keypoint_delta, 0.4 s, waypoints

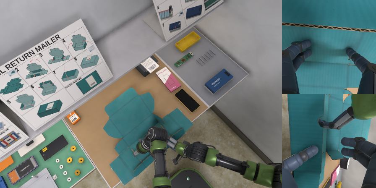R 79 1174 242, -76 47 46, -40 -88 24, 43, tips 0 -29 127, 12 31 130, -12 31 130. L -34 1230 222, -7 99 13, -78 2 -62, 74, tips 0 46 145, 12 -45 146, -12 -44 147. Base. Camera 2052, -4 91 41, 100 4 0

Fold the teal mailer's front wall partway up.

R519499494500498500502507498t500501501i500500500m500500500 L502512499493499493500502500t500500501i500496502m500500500 B500500500
